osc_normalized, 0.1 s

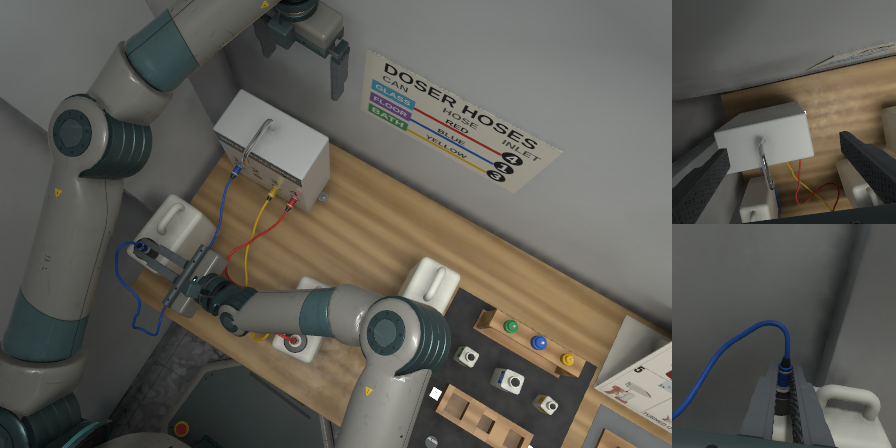R 357 362 1023, -7 96 -27, 100 7 -1, 15. L 754 242 1262, 0 0 -100, 0 -100 0, 128. Camera 422 -56 2000, 20 13 -97, 57 -82 0

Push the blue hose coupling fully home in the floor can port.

[0.000, 0.000, 0.000, 0.000, 0.000, 0.000, 1.00, -0.002, -0.003, 0.002, 0.000, 0.000, 0.000, -1.00]
